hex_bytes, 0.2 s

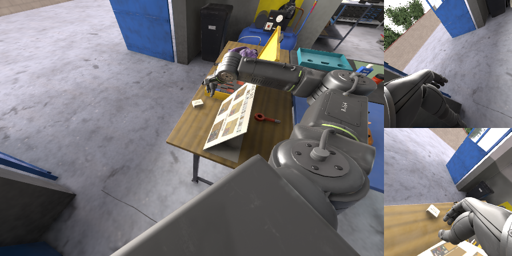R 88 401 508, 0 100 0, -29 0 96, 19, tips 13 23 105, 17 55 106, 3 55 105, -11 56 102, -23 57 91. L -522 191 -11, 0 100 0, 52 0 -85, 81, tips 13 10 103, 18 -89 104, 3 -89 105, -11 -90 102, -24 -88 86. Base. Head -31 54. Camera 1414, 0 81 59, 100 0 0

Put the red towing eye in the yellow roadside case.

7FB805804800800800C278008008008008008008008008008008008008008008008077FC7FF80080080000080080080080080080080080080080080080080080080063E6A2876800800
